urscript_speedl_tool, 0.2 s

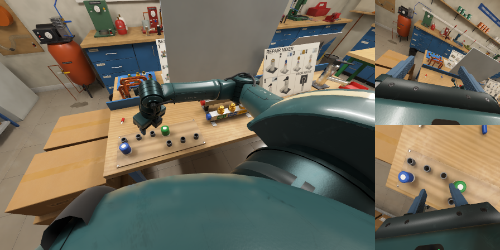R -159 404 333, -28 94 21, 60 0 80, 56. L -375 10 119, -16 23 96, 94 -25 22, 110. Base. Head -35 50. Camera 520, 0 76 65, 100 0 0

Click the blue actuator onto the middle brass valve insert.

speedl(in_tool([0.099, -0.202, 0.068, 0.18, 0.02, -0.43]), a=5) # right
rq_move(124) # right
speedl(in_tool([0.000, 0.000, 0.000, 0.00, 0.00, 0.00]), a=5) # left
rq_move(0) # left
set_base([0.000, 0.000, 0.00])
set_head([0.00, 0.00])
